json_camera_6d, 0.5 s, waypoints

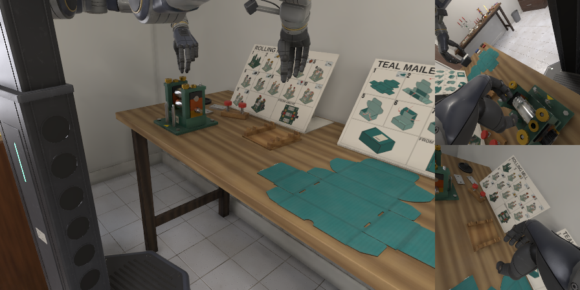R 183 -190 827, 0 91 41, 27 -39 88, 44, tips 15 17 124, 22 76 126, 4 76 126, -13 76 121, -27 78 109. L -128 -281 1110, -1 91 40, -38 -38 85, 35, tips 15 -22 124, 24 -72 125, 6 -72 126, -10 -40 66, -21 -39 60. Base. Camera 411, 0 -91 -41
{"right": {"position": [0.183, -0.190, 0.827], "rotation": [-0.963, -0.113, 0.247, 0.271, -0.394, 0.878], "gripper": 0.044, "thumb": [0.015, 0.017, 0.124], "index": [0.022, 0.076, 0.126], "middle": [0.004, 0.076, 0.126], "ring": [-0.013, 0.076, 0.121], "little": [-0.027, 0.078, 0.109]}, "left": {"position": [-0.128, -0.281, 1.110], "rotation": [-0.926, 0.147, -0.347, -0.377, -0.376, 0.846], "gripper": 0.035, "thumb": [0.015, -0.022, 0.124], "index": [0.024, -0.072, 0.125], "middle": [0.006, -0.072, 0.126], "ring": [-0.010, -0.040, 0.066], "little": [-0.021, -0.039, 0.060]}, "base": [0.000, 0.000, 0.000]}

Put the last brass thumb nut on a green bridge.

{"right": {"position": [0.183, -0.190, 0.827], "rotation": [-0.962, -0.113, 0.247, 0.271, -0.394, 0.878], "gripper": 0.044, "thumb": [0.015, 0.017, 0.124], "index": [0.021, 0.077, 0.126], "middle": [0.004, 0.076, 0.126], "ring": [-0.013, 0.076, 0.121], "little": [-0.027, 0.078, 0.109]}, "left": {"position": [-0.144, -0.313, 1.177], "rotation": [-0.481, 0.353, -0.802, -0.876, -0.201, 0.438], "gripper": 0.035, "thumb": [0.015, -0.022, 0.124], "index": [0.024, -0.071, 0.125], "middle": [0.006, -0.072, 0.126], "ring": [-0.010, -0.041, 0.066], "little": [-0.021, -0.039, 0.060]}, "base": [0.000, 0.000, 0.000]}
